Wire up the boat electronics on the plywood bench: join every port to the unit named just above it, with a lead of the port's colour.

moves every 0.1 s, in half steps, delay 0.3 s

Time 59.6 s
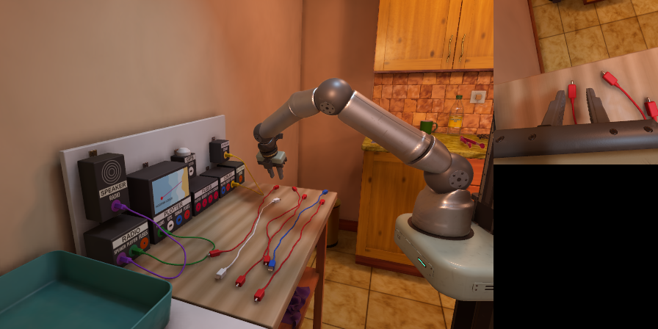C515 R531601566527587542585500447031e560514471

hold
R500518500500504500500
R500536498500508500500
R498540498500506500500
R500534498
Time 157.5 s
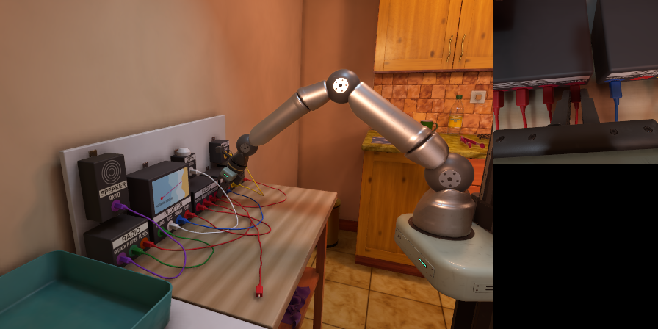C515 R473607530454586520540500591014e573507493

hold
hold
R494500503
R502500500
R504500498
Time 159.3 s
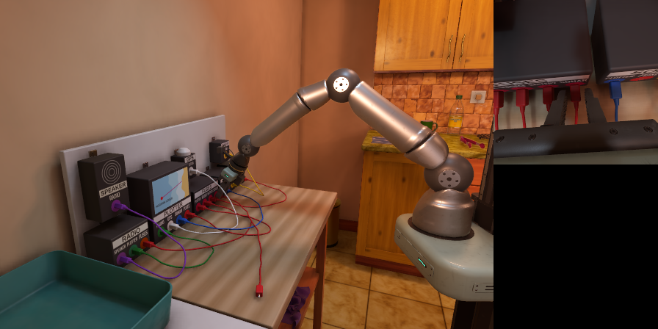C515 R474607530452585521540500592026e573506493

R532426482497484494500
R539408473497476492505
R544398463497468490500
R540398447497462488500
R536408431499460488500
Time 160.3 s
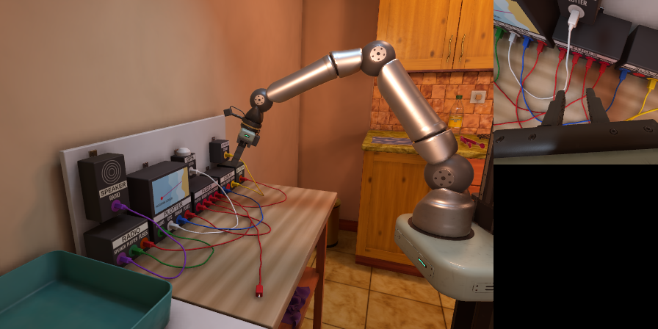C515 R489569508459591498495500600031e596488493

R510514382500452496500
R511520386500452498500
R511528386500452500500e480512500
R511530386498452500500e474516505
R511534390498454500500e470518502
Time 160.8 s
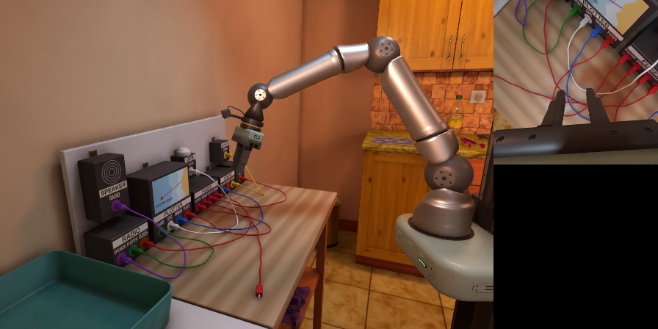C515 R493569476469594483452500588031e597485488

R513536388496454502500
R515540387495454505500
R517542391493456505500
R519546389492458503500
R521548391492460503500
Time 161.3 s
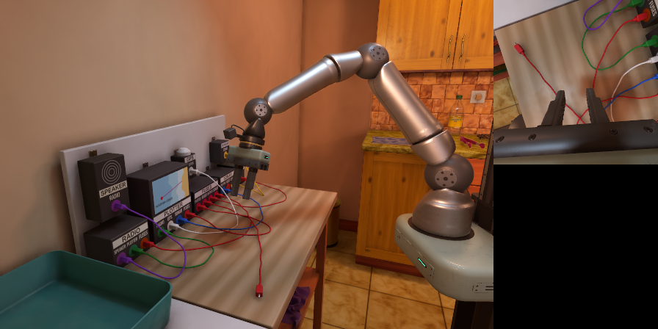C515 R496578444479593469418500557031e590490488

R523550390490462503500
R526554396490464503500
R527556404490468501500
R527552420490476501500
R518544451494486501500
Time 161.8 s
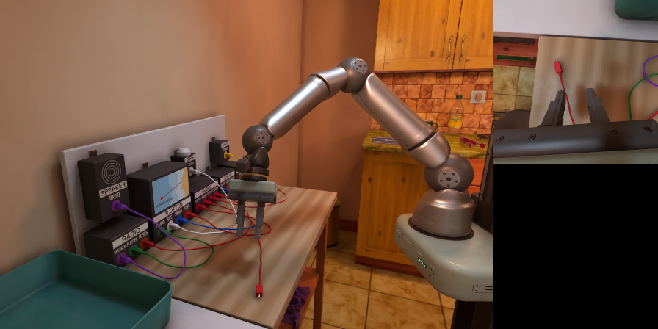C515 R502592413491589456402500521031e576499486

R511530475498492500500
R505514489
hold
hold
hold
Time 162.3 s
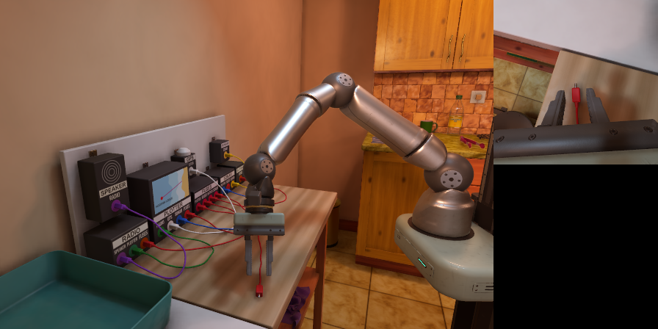C515 R507603397498587450400500504031e566509482

R498518502500504500500
R498538504500506500500
R500540502500504500500
R500532500
R500520500
hold
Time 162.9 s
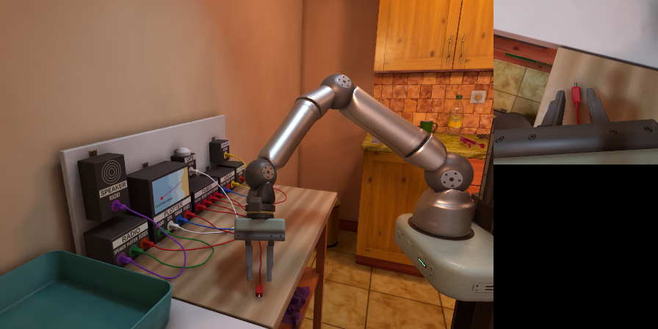C515 R507608398497587450400500507031e565511482

hold
R500500500500500500469
hold
hold
hold
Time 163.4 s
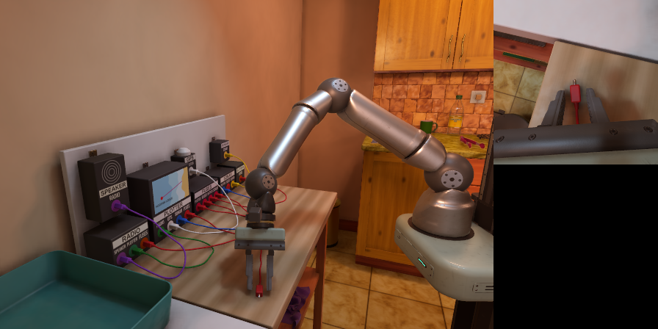C515 R507612398496587450400500507031e563513481

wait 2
R502482504500502500500
R505460511500506500500
R512438535500514500500
R516426563500522500500
R517426589500528500500
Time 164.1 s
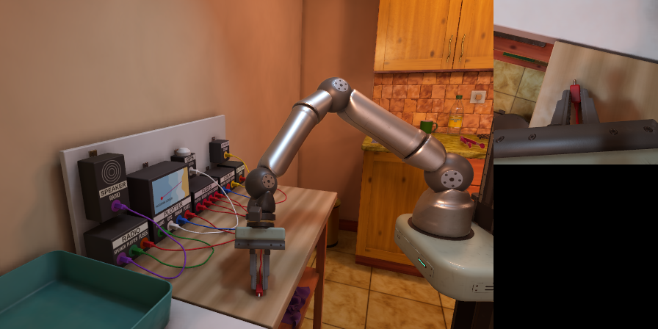C515 R507611398496587450400500508014e564512482

R512436603500534498500
R507446612500538498500
R504456614500538500500
R500464617500540500500
R496470619500544500500
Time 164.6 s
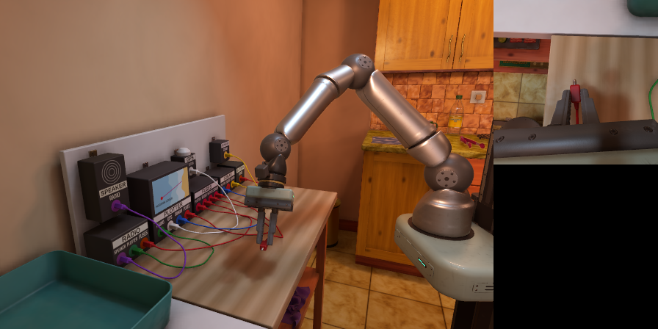C515 R511592417484587453405500531014e584495490

R494476620500544500500
R492480618500544500500
R488484618500546500500
R486490618502548500500
R482496619502548500500e514494498
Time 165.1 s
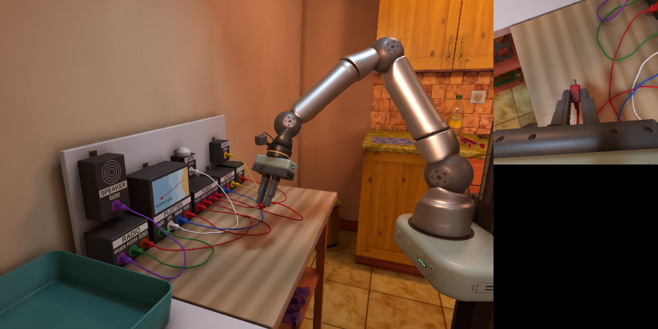C515 R511582450467587462425500566014e604485495

R480500617500546500500e504500503
R480506619500546500500e494504503
R478510617500546500500
R476518618502546500500
R474524618502544500500
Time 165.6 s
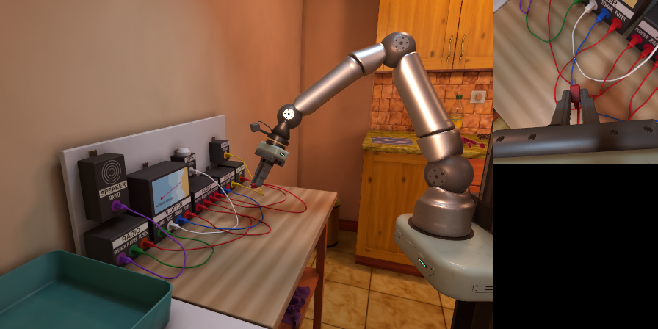C515 R506580484454587480461500592014e611482494

R471532614500542500500
R471542612500542500500
R471552610502540500500
R472558606502536500500
R475566598502532500500
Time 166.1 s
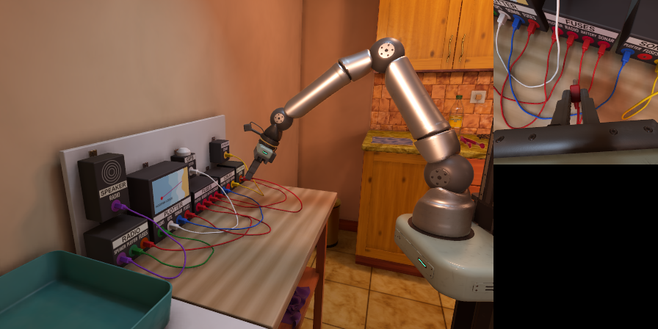C515 R500585516450587501504501600014e603486497

R480566583502526500500
R485552560500518500500
R493536539500510500500
R496518519
hold
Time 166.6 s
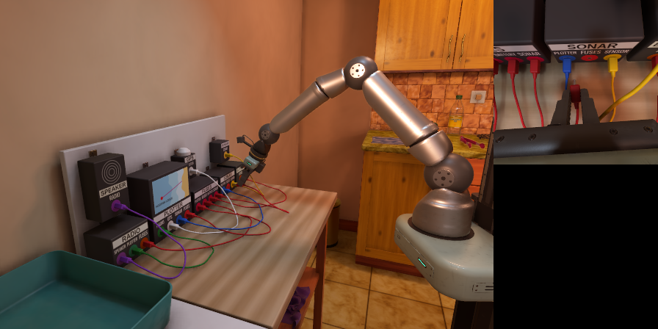C515 R493602544454587517536500593014e587499503

hold
hold
R490500503
R481500508
R479500509
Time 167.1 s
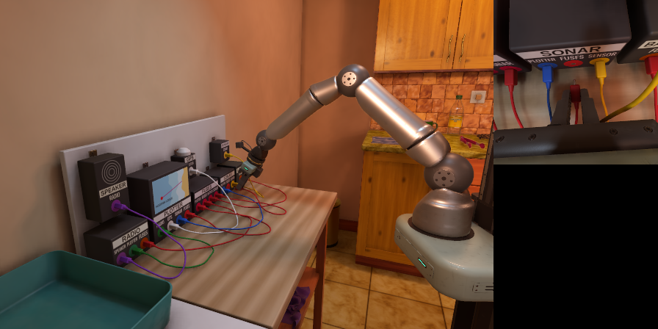C515 R491607550455587520540500592014e584503505

R481500508
R483500508
R483500508500500502500
R483500508
R483500506502500502500
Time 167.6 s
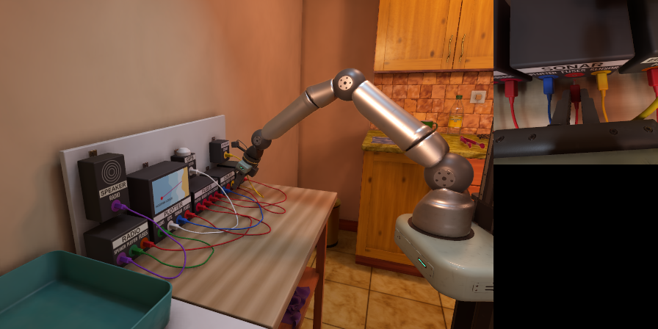C515 R487607552455587519540500592014e581506506

R481502506502500504500
R479502507
R485502506
hold
R485502506
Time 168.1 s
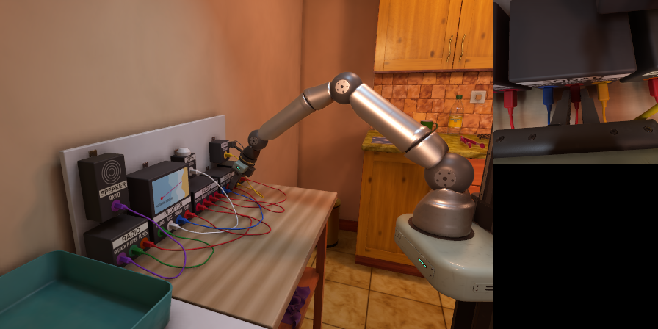C515 R484607553454587520540500592014e579509506

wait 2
R494500503
R502500498
R504500498
R502500498500500502500
hold
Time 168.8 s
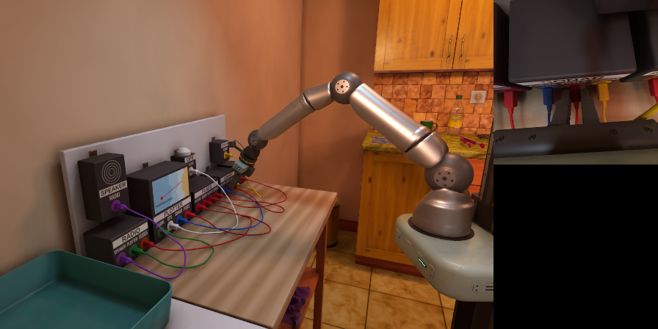C515 R484607553454587520540500592014e579509507

hold
R502500498500500500512
hold
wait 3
R502498500
R508492497
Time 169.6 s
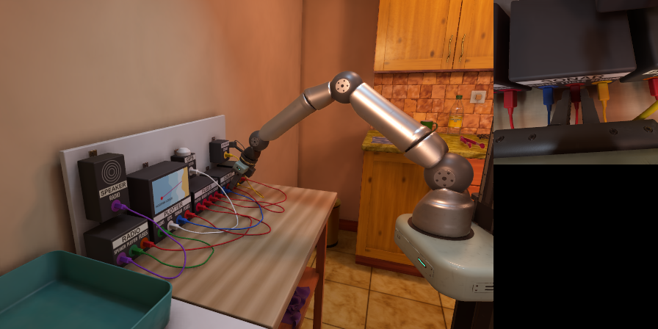C515 R484607553453586521540500591014e580508506

R519480492
R540464483
R567450472
R588440461500500500534
R599440456
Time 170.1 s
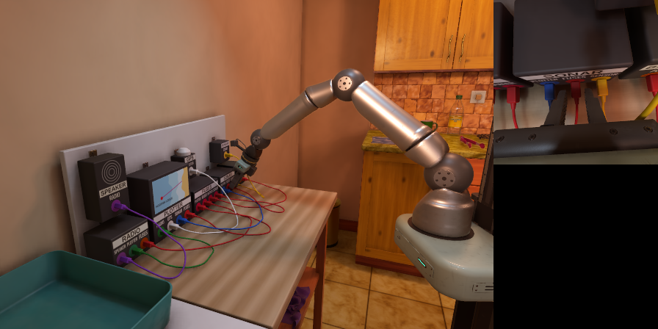C515 R486605552453586521540500592026e582506505

R597436452
R582424448
R556408445
R522392445
R496384446500500500500
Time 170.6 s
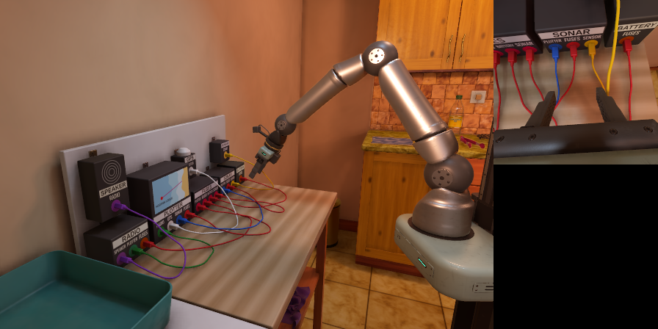C515 R509589542452585521540500591060e602486495

R482382448
R478386450
R476392452500500502500
R479418460
R485460472
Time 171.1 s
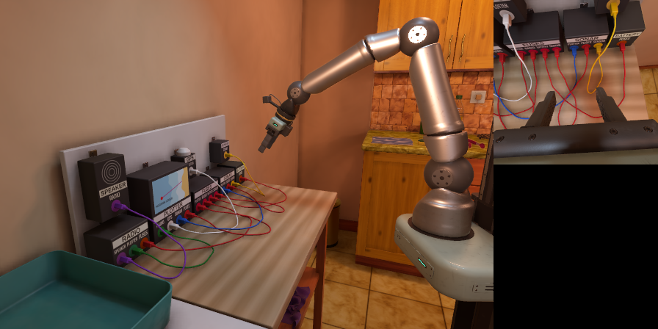C515 R515559527452585521540500591060e618475477

R490490483
hold
hold
hold
hold
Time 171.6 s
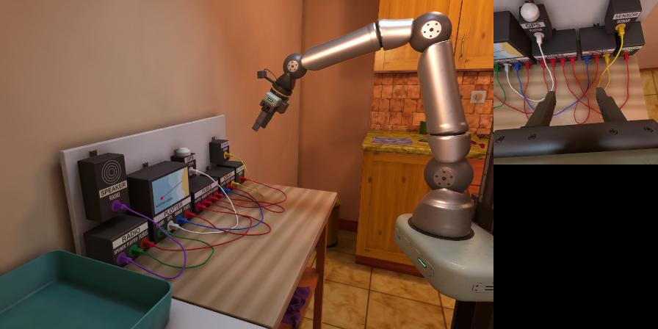C515 R510541517452585522541500591060e621473471

hold
hold
hold
hold
hold
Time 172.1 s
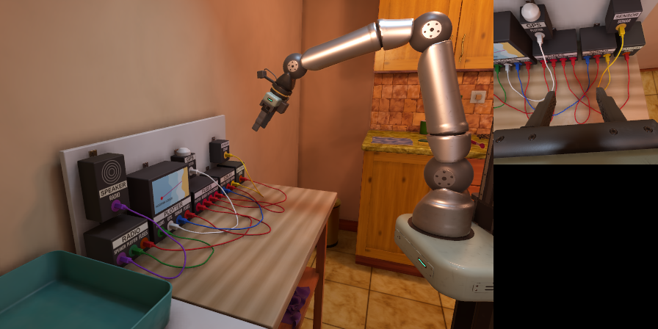C515 R510541517451585522540500591060e621473471

hold
hold
hold
hold
hold
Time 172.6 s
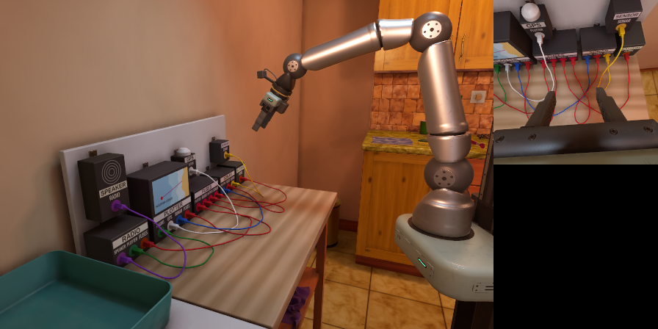C515 R510541517451585522540500591060e621473471

done
